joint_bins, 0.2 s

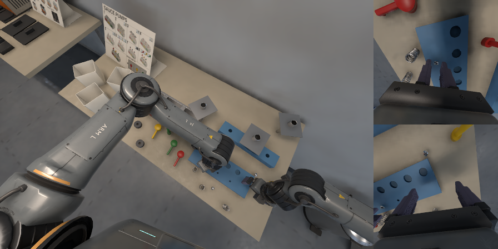R joints 73 65 -108 132 -69 -27 0, 272 -282 79, 0 0 -100, -45 -89 0, 94. L joints 81 -2 -115 99 -67 -13 63, 316 -49 56, 1 0 -100, 79 -61 1, 25. Torso joints 426. Base. Head 19 69. Camera 213 18 783, 34 12 -93, 32 -95 0

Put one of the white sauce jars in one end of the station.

128 128 128 128 128 128 128 255 140 146 136 154 120 132 134 67 128 128 128 128 128 128
